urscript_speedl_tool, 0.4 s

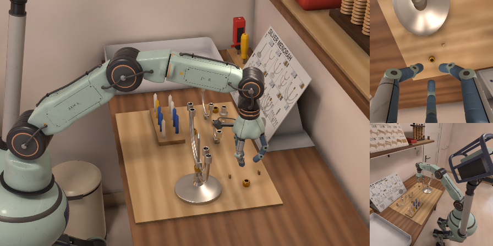R 180 1085 1487, 0 100 -1, 53 1 85, 38, tips 0 -27 147, 23 13 147, -23 14 147. Base. Camera 1201, 0 54 84, 100 0 0

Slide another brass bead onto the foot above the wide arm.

speedl(in_tool([-0.006, 0.006, 0.143, 0.00, 0.00, -0.42]), a=5)
rq_move(187)
set_thumb([0.000, 0.000, 0.000])
set_index([0.000, 0.000, 0.000])
set_middle([0.000, 0.000, 0.000])
set_base([0.000, 0.000, 0.000])
